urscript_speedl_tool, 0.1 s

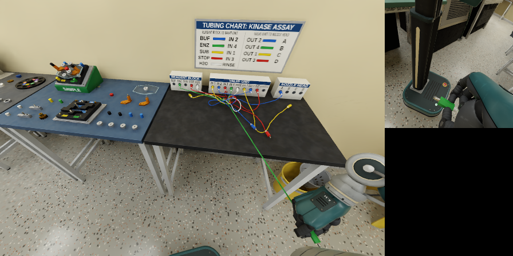R 315 479 59, 12 95 -28, -98 7 -20, 0, tips 20 36 106, 19 57 106, 6 45 63, -10 43 56, -22 42 51. Base. Head -12 46. Camera 533, 0 72 69, 100 0 0

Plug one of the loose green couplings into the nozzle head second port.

speedl(in_tool([0.000, 0.000, 0.000, 0.00, 0.00, 0.00]), a=5)
rq_move(255)
set_thumb([0.000, 0.000, 0.000])
set_index([0.000, 0.000, 0.000])
set_middle([0.000, 0.000, 0.000])
set_ring([0.000, 0.000, 0.000])
set_little([0.000, 0.000, 0.000])
set_base([0.000, 0.000, 0.00])
set_head([0.00, 0.00])
